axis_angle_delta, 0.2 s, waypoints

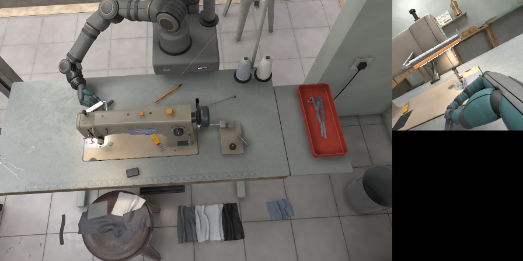R 308 -339 813, 34 90 -27, 93 -37 -3, 0, tips 14 33 104, 14 46 105, 6 37 57. Base. Camera 994 68 1942, -43 0 -91, 5 100 -2

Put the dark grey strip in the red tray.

position: -0.4 -0.5 0.6; rotation: 0.85 -0.18 -0.49 8.2; thumb: -0.1 0.3 -0.1; index: 0.0 -0.3 -0.1; middle: 0.0 0.0 0.0
